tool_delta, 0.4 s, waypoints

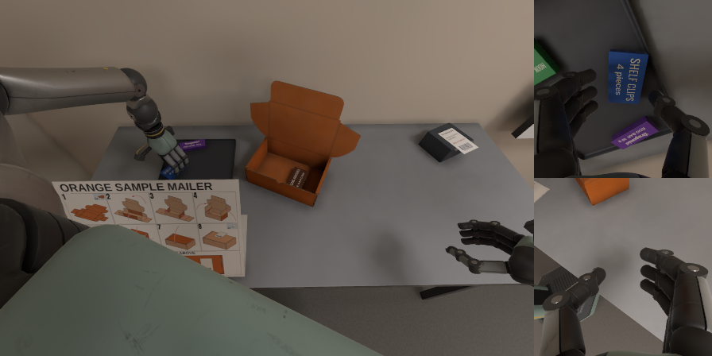R 444 511 183, -46 67 58, 79 0 62, 44, tips 0 -31 145, 23 30 147, 0 30 146, -23 30 146. L -341 638 524, 1 100 1, -84 0 55, 65, tips 0 42 145, 23 -41 146, 0 -41 147, -23 -41 147. Base. Head 24 54. Camera 690, 0 81 58, 100 0 0

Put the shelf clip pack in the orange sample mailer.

R500500500500500500501t500499500i500501500m500500500r500501500 L502500530500500500499t500500500i500501500m500501500r500501500 B500500500 E499500
